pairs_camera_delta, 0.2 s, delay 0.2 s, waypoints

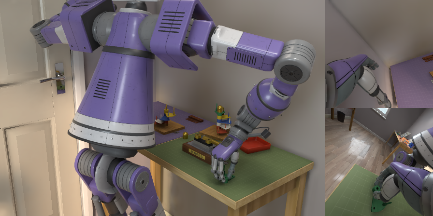R 207 230 1213, -1 95 31, -86 15 -48, 15, tips 15 28 124, 24 58 125, 6 58 125, -10 40 66. L -207 -322 1728, -1 95 32, -55 26 -79, 96, tips 15 12 123, 21 -106 124, 4 -106 125, -13 -107 122. Base. Camera 1420, 1 -95 -32

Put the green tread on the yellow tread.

R: position x=-2 y=-37 z=-5 grip=-15 thumb thumb_x=+0 thumb_y=+5 thumb_z=-1 index index_x=+0 index_y=-2 index_z=-1 middle middle_x=+0 middle_y=-2 middle_z=-1 ring ring_x=+0 ring_y=+0 ring_z=-4 | L: position x=+0 y=+0 z=+0 | base forward=+0 left=+0 turn_left=+0.0
